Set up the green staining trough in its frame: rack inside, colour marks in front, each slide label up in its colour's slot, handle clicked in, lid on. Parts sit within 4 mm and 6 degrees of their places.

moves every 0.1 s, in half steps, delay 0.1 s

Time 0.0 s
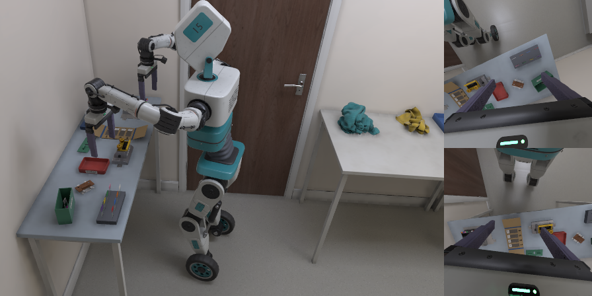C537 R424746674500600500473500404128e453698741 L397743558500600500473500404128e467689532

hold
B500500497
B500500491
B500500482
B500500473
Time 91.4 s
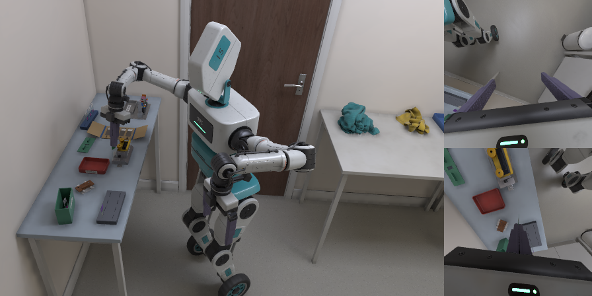C537 R397768596490598481588500453000e411716680 L516743458500600500553500415128e582689491

R502500611502522499500
R502502611502522499500
R501502613502522501500
R503500613500522500500
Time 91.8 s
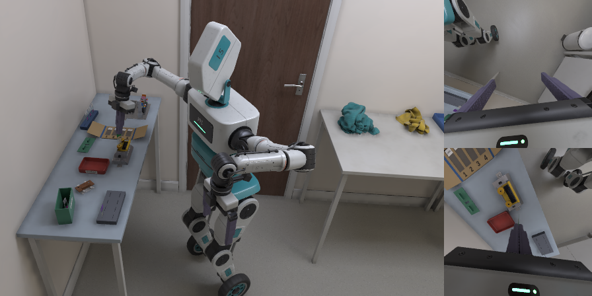C537 R397768621487598483579500438000e422720701 L516743458500600500553500415128e582689491

R504500611501524498500
R502500611502524499500
R502500611502522499500
R502500611500522500500e580532542
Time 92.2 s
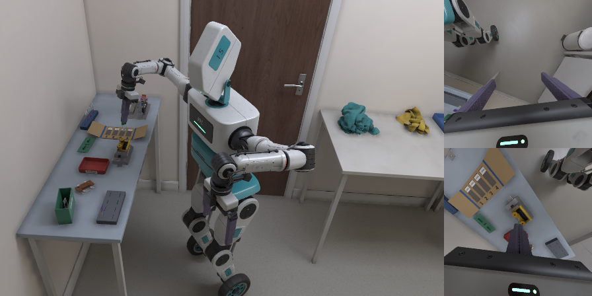C537 R398768646484598486566500425000e440726717 L516743458500600500553500415128e582689492

R501500613502522501500e576536534
R501500613502524499500e569530526
R502502611502524499500e569524522
R502502611502522501500e568514517
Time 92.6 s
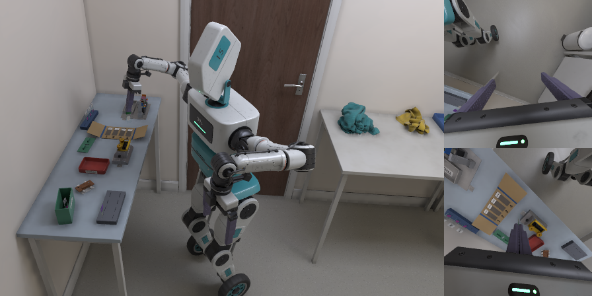C537 R398768671482598488552499415000e457733725 L516743458500600500553500415128e581689492

R504500611500522500500e572494517
R502500611500524500500e569478513
R502500611502524501500e558474508
R501498613502522501500e546482505
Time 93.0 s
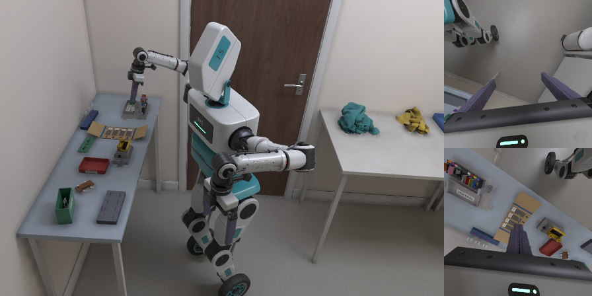C537 R398768696481598491536499407000e473732729 L516743458500600500553500415128e581690492

R503498613502522501500
R502500611502524501500
R502502611502524501500
R502502611502522501500
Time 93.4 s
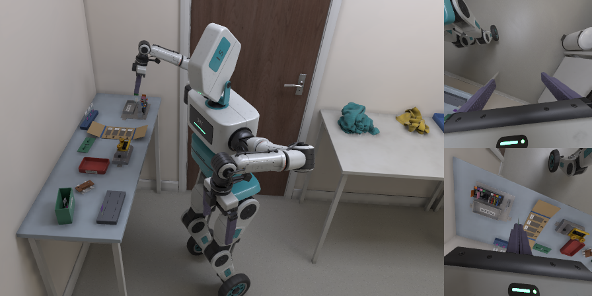C537 R399768721479598495519499402000e482730730 L516743458500600500553500415128e581690492

R504504611502522501500e500498500
R502510611502522501500e492502500
R502520602502518501500
R501528590502512501500
